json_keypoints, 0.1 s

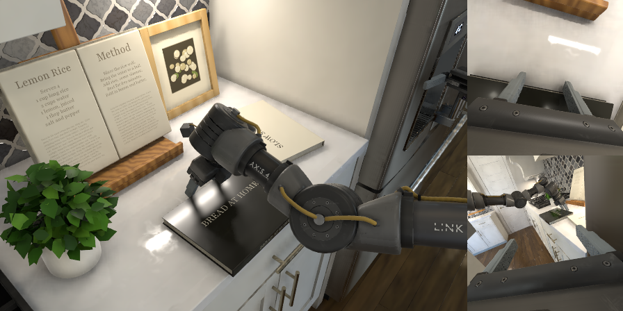R 407 -217 174, 32 95 -7, 95 -32 -5, 110. L 749 323 22, 42 0 -91, 0 -100 0, 70. Camera 257 795 637, 51 -60 -61, -75 -66 2
{"right": {"points": [368.8, -330.8, 182.4, 345.7, -196.4, 177.1, 468.6, -238.3, 171.0]}, "left": {"points": [699.1, 321.9, 130.8, 749.0, 277.5, 21.4, 748.8, 367.5, 21.8]}}

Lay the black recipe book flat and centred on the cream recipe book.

{"right": {"points": [368.0, -330.3, 182.9, 344.9, -196.0, 177.6, 467.8, -237.9, 171.6]}, "left": {"points": [671.9, 323.4, 131.1, 720.7, 278.7, 21.4, 720.7, 368.7, 21.5]}}
